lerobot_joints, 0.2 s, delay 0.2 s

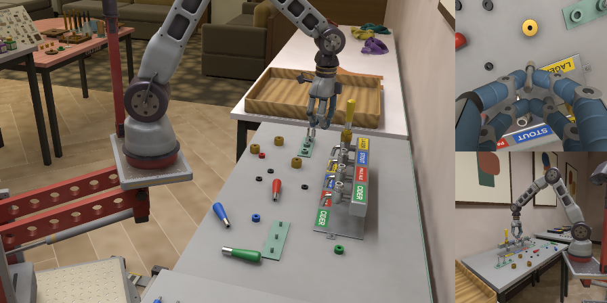R joints 17 22 108 0 50 -52, 802 -147 173, 1 0 -100, 82 57 1, 3, tips 18 -11 146, 18 8 146, -18 3 146, -18 -8 146. Torso joints 316. Base. Camera 130 -1254 700, 29 85 -45, 95 -31 2
{"j1.pos": 16.8, "j2.pos": 21.8, "j3.pos": 107.7, "j4.pos": 0.3, "j5.pos": 49.8, "j6.pos": -51.9, "grip.pos": 2, "thumb_x.pos": 18.4, "thumb_y.pos": -10.9, "thumb_z.pos": 146.2, "index_x.pos": 18.4, "index_y.pos": 8.1, "index_z.pos": 145.8, "middle_x.pos": -18.4, "middle_y.pos": 3.0, "middle_z.pos": 146.3, "ring_x.pos": -18.4, "ring_y.pos": -7.7, "ring_z.pos": 146.0, "t1.pos": 315.8, "forward.pos": 0.0, "left.pos": 0.0, "turn_left.pos": 0.0}

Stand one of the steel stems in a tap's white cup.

{"j1.pos": 23.8, "j2.pos": 29.0, "j3.pos": 94.2, "j4.pos": -0.2, "j5.pos": 56.4, "j6.pos": -77.2, "grip.pos": 0, "thumb_x.pos": 18.4, "thumb_y.pos": -0.3, "thumb_z.pos": 141.5, "index_x.pos": 18.4, "index_y.pos": -7.4, "index_z.pos": 138.4, "middle_x.pos": -18.4, "middle_y.pos": -13.2, "middle_z.pos": 137.9, "ring_x.pos": -18.4, "ring_y.pos": 7.8, "ring_z.pos": 138.6, "t1.pos": 315.7, "forward.pos": 0.0, "left.pos": 0.0, "turn_left.pos": 0.0}
